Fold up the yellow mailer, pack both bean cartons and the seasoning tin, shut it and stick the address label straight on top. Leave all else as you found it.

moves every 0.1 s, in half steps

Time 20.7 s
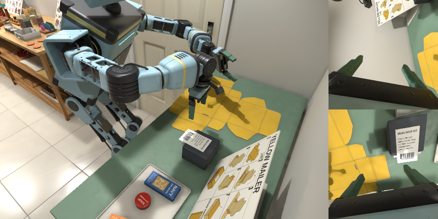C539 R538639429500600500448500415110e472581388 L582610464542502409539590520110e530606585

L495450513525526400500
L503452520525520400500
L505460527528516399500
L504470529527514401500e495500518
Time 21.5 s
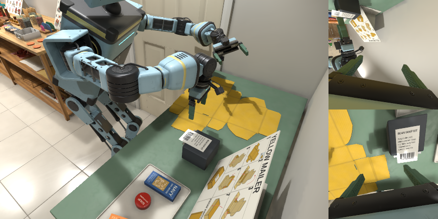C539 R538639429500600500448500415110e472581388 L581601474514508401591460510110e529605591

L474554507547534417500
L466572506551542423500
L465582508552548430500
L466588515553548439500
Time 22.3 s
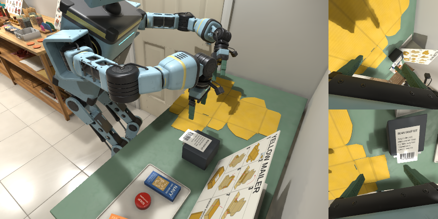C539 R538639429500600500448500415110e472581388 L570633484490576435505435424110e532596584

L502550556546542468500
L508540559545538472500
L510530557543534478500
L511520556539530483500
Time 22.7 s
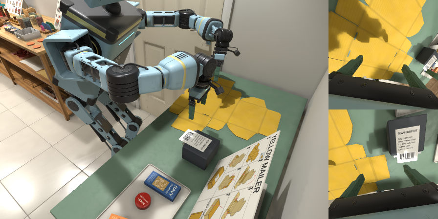C539 R538639429500600500448500415110e472581388 L571642496493594466472465411110e533590580

L512514552534528485500
L514508548531524486500e502490488
L513504544528520489500
L511502538524516492500
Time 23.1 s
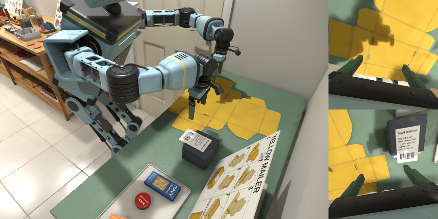C539 R538639429500600500448500415110e472581388 L574643507498599488454489412110e534587578

L509498531521514495500
L506498524516510498500
L505498515510506497500
L503500510507504498500
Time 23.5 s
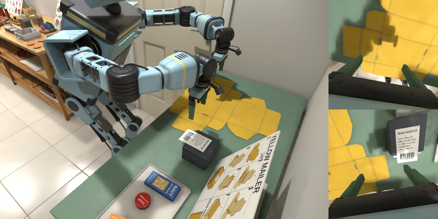C539 R538639429500600500448500415110e472581388 L575643511500600499448499414110e534585576

L500500504
hold
hold
R512526502500496500460 L507542488
R526552504500492500460 L512582479499500497500
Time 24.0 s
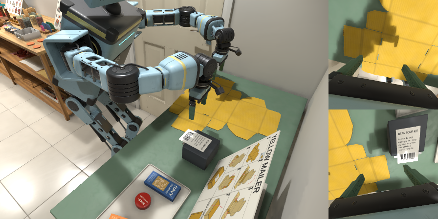C539 R539641429500600500449500414105e473582389 L576646511500600500448500415110e534586575

R529558503499490502460 L513592477
R525542501500492500460 L513572482
R512524502500496500460 L506542490
R502508501501500498460
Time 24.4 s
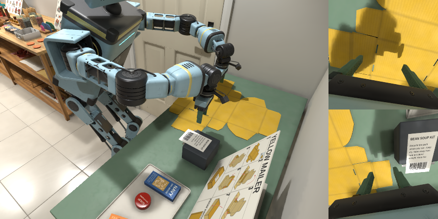C539 R544651429499600500453500412047e477587392 L578662507500600500448500415110e534595569

R500500500501500498460
R500500500500500500467 L500500500
R500500500
hold
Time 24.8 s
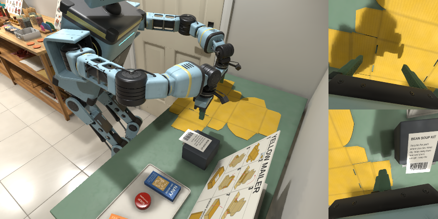C539 R544651429500600500453500412000e477587392 L578662507501600500448500415110e534595569

R500500500 L501506498
R502510501 L506536496
R504520501 L511568494
R504524501 L510570495
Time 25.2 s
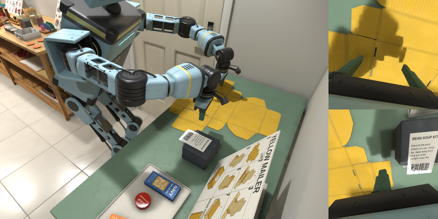C539 R544653430500600500453500412000e477588393 L580669506500600500448500415110e533599566

R504522500 L506550496
R502522501 L502526501
R502522501 L494514500500500500500
R504522500 L471514497502498501500
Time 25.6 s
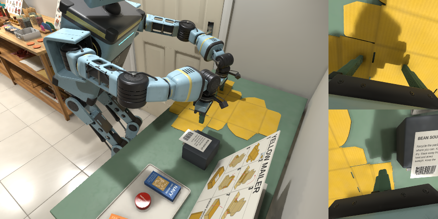C539 R545657430500600500453500412000e478591394 L580675506501600499448500415110e533602564

R504518500 L444514496502494501500
R504516501 L429514494502494501500
R504514501 L425514495501494503500
R504514500 L429514494502494501500
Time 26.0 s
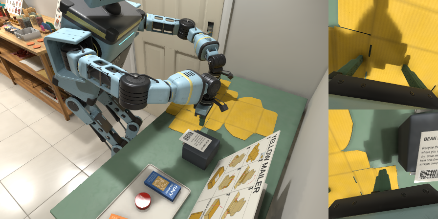C539 R545661430500600500453500412000e478593395 L569674504501600499452499413110e533601571

R503512499 L435514497502494501500
R500508500 L460516500501496503500
L487514501
hold
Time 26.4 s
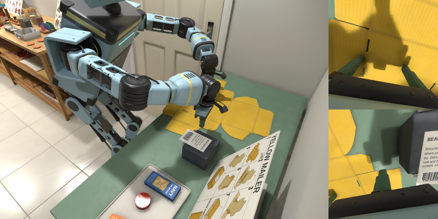C539 R546663430500600500453500412000e479594395 L562675503502600499454500411109e533601573

hold
R502500501 L485516501
L473518498
L467518498
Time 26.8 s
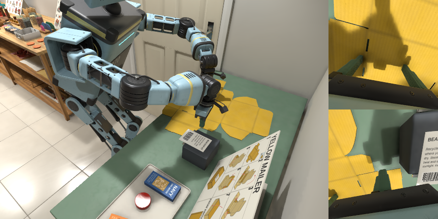C539 R546663430500600500453500412000e479594395 L560675503502600499454499411110e533601573

L464520499503500503500
L464522499
L466522500
hold
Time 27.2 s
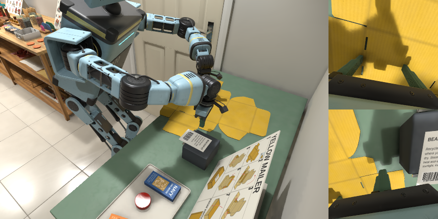C539 R546663430500600500453500412000e479594395 L555675502501600499455499411110e533601574

L486522503
L490524503
hold
hold
R508528501 L496512500
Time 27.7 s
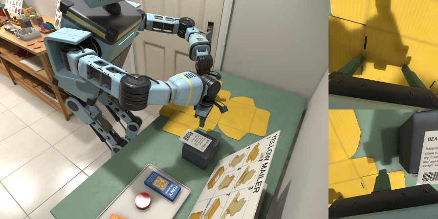C539 R546663430500600500453500412000e479594395 L554675502501600499455500411109e533601574

R516554502 L504500500501502503500
R514554503 L520488503
R510536502 L538478508
R504526501 L543486510
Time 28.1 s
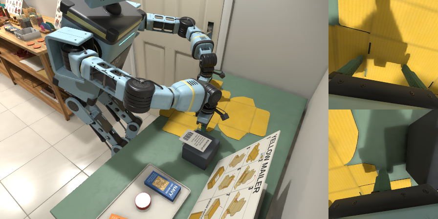C539 R549673430500600500453500412000e481599399 L560672503500600499454499411110e533600574

R499524502 L541504509
L526522506
L511528500
L501522498
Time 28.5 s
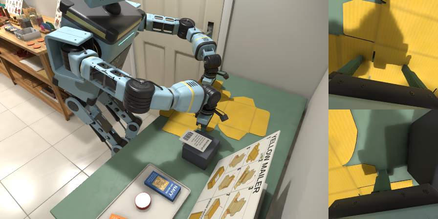C539 R549675431500600500453500412000e481600399 L564675504500600499454499411110e533601572

hold
R500510500
hold
R502510501
R506506511
R512500519
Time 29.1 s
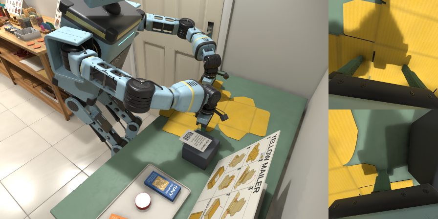C539 R549675432500600500453500412000e481600400 L564675504500600499454499411110e533602572

R512500519
hold
hold
R504494506 L500524500
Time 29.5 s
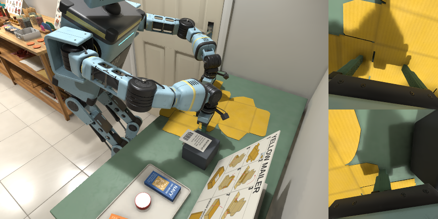C539 R550674432499600499453499412000e483600401 L564675504500600499454499411110e533601572

R504488506 L500530500
R506480507 L500532500
R507474509e503478499 L500532500502502501500
R510468514
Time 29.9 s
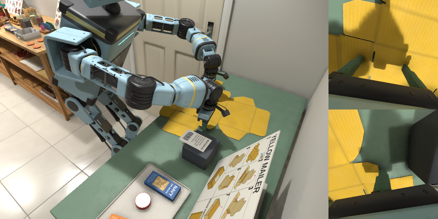C539 R550670433500600499453499412000e483598401 L564675504500600499454499411110e533602572

R514464520
R519462529
R524466539503500499500
R531476553508500497500
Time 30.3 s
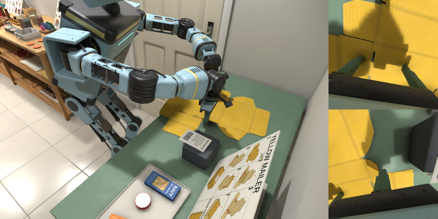C539 R552661438500600500453500412000e485593404 L564675504500600499454500411110e533602572

R539490566513500494500
R542512570515500493500
R540526564516500491500
R534540556517500489500
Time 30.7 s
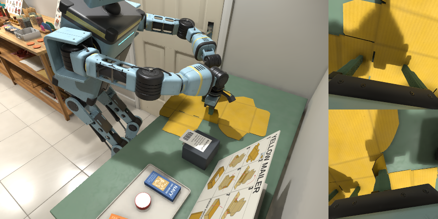C539 R560663453505599511453512412000e489596412 L564675504500600499454499411110e533602572

R528546545516500491500
R521544529511500494500
R514540518506500496500
R509532510
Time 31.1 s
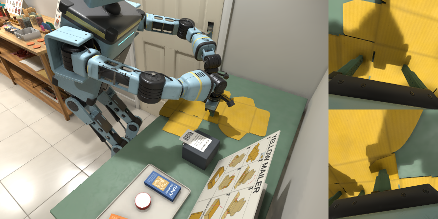C539 R564672459510598518454520414000e490603416 L564675504500600499454499411110e533602572

R505524504
R504516501
R504510501502502501500
R505482504502516501500
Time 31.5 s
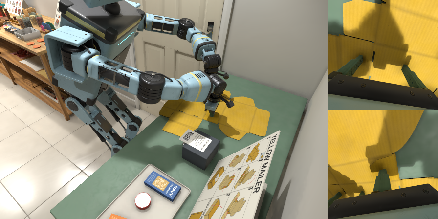C539 R564672459510598518452521415000e490604417 L564675504500600499454499411110e533602572

R508446507500532500500
R508420507500538500500
R502422505500538500500
R481446510500538500500
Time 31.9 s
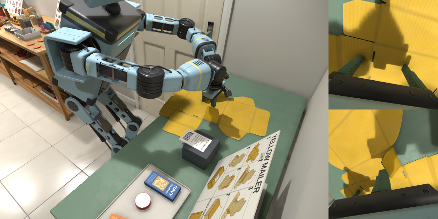C539 R563656461516598515431521431000e490596413 L564675504500600499454499411110e533602572

R458470516501538498500
R439490520500538500500e479474460
R431500523500538500500
R428504526500538500500
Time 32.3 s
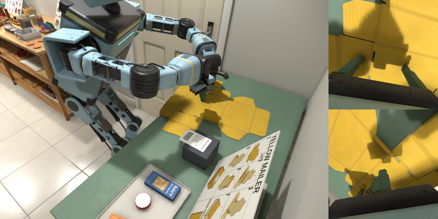C539 R549654466520597510414522453000e486590406 L564675504500600499454499411110e533602572

R427506530500538500500
R431508534500538500500
R432510538502538501500
R433510541502538501500
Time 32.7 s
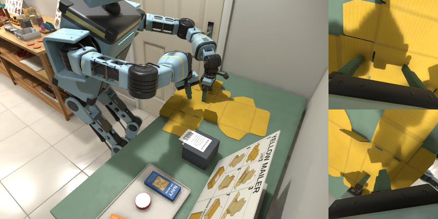C539 R532655474523597504405523479000e485589404 L564675504500600499454499411110e533602572

R434512543500538500500e514498520
R434512543500538500500 Le500508496
R436512544500538500500
R441516548500540500500
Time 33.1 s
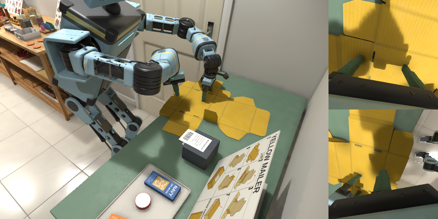C539 R517657483524597498403524507000e489590409 L564675504500600499454499411110e533601572

R444522551502540501500
R451526554502538501500
R458532559500538500500
R464536561500538500500
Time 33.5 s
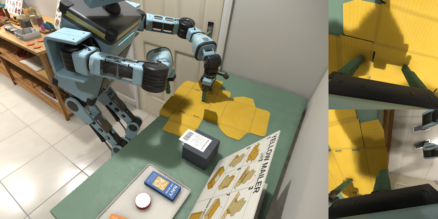C539 R506663496522597491409524534000e494596422 L564675504500600499454499411110e533601572

R467534558500534500500
R482522536500520500500
hold
hold
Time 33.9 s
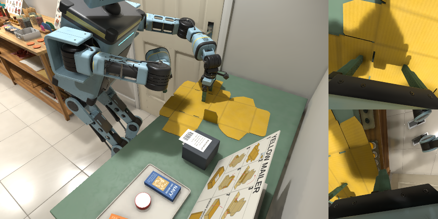C539 R503667502521597488414524546000e496601433 L564675504500600499454499411110e533601571

hold
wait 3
R505502498
R508504497
hold
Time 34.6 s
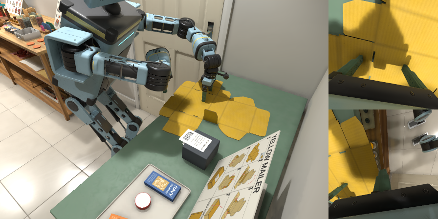C539 R503667502521597489414524545000e496601432 L564675504500600499454499411110e533601571

hold
hold
R502532501497500492500
R503560499491500484500
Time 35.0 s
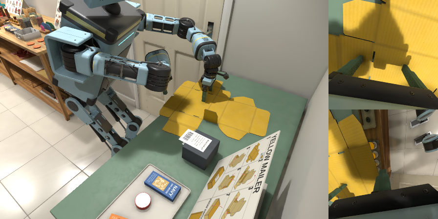C539 R503672502525596487415529545000e496602433 L564675504500600499454499411110e533601572

R510562495488500476500
R521544489487500473500
R532516484488500476500e503494525
R537492482489500483500
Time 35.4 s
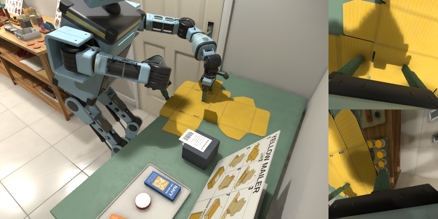C539 R508678499542588478422547541000e496605440 L564675504500600499454499411110e533601571

R529476485495500492500
R519468490
R521460491
R526456488
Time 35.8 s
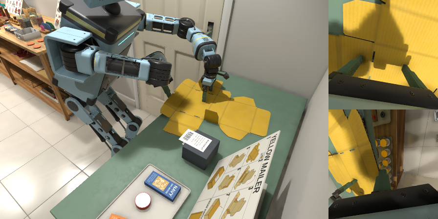C539 R510671498543587477423549541000e497600438 L565675503501600499455499411110e533601571

R533454481
R539456470503502503500
R545464449509502516500
R547476426513502527500
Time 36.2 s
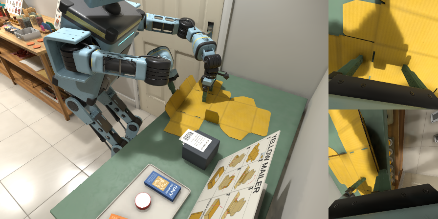C539 R517662491536591481419541543000e496594429 L565675503501600499455499411110e533601571

R550494414519502535500
R548510413521500540500
R545530427519500539500
R539542448517502534500
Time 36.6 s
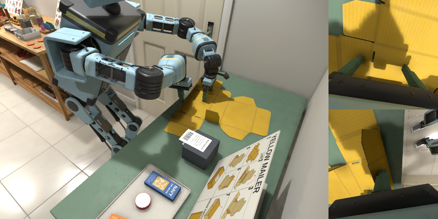C539 R526664476510599495412511546000e489595411 L565675503501600499455499411109e533601571

R526548471512502526500
R514544486507500515500
R505536491503500510500
hold
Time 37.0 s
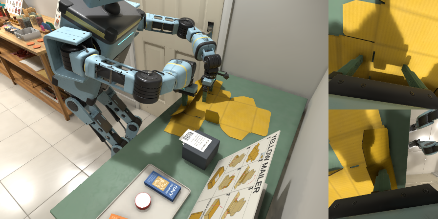C539 R529668474501600500412501547000e488599410 L565675503501600499455499411109e533601571

hold
hold
hold
hold
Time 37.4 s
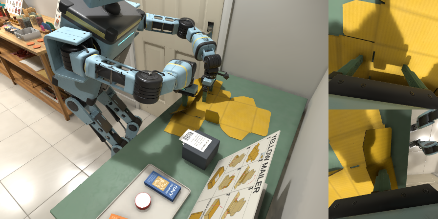C539 R529668474501600500412501547000e488599410 L565675503501600499455499411109e533601571

L507496509
L523464517501504503460
L557452530500502500460
L581468541500502500460
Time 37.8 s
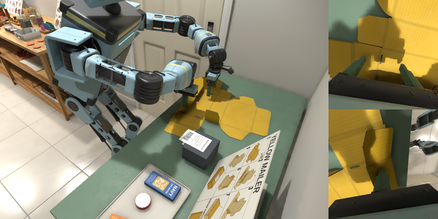C539 R529668474501600500412501547000e488599410 L573668508500600499454500411087e534598573

L594484546502500501460
L594484545500500500460
L589484542500500500460
L579488539501500498460
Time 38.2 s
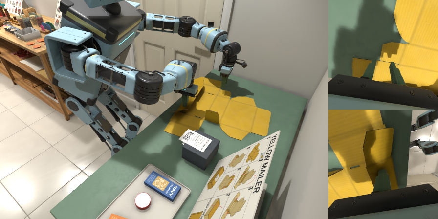C539 R529668474501600500412501547000e488599410 L592664519500600499454499411030e534597568

L549494523501500498463
hold
L503502499
hold
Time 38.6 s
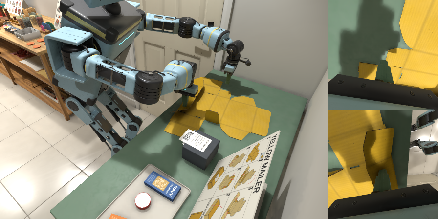C539 R529668474501600500412501547000e488599410 L596664521500600500454500411000e534597564

hold
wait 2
L503504497
hold
hold
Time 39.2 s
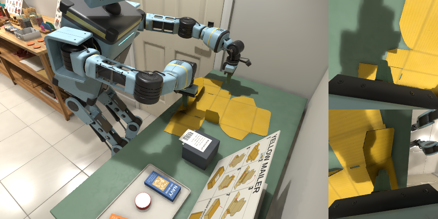C539 R529668474501600500412501547000e488599410 L596664520500600500454500411000e533597564

L503502499
hold
L503508499
L504530501500498500500
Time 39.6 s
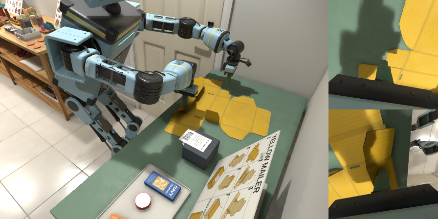C539 R529668474501600500412501547000e488599410 L596665520501600500454500411000e533598563

L505552504500496500500
L504554506
L503538503500498500500
L502528501
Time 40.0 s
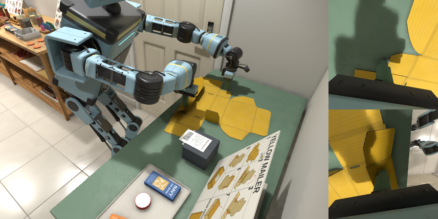C539 R529668474501600500412501547000e488599410 L597674521500600499456500410000e532603561

L503524499
L503516499
hold
hold
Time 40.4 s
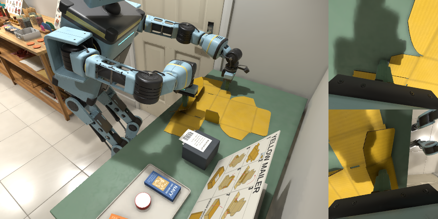C539 R529668474501600500412501547000e488599410 L597675521500600499456500410000e532604559

L498510493
L494506487
L488504481
L486502480
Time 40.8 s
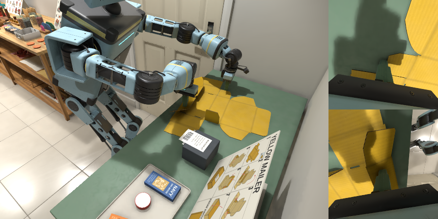C539 R529669474501600500412501547000e488599410 L596675520501600500456501410000e532604560

L490500486
hold
hold
hold
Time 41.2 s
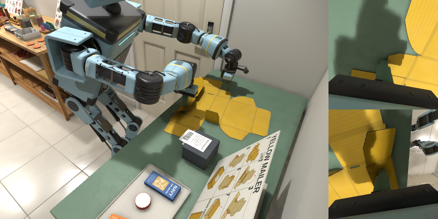C539 R529669474501600499412501547000e488599410 L596675519502600501457501410000e532603561

hold
hold
L495496492
L497490492
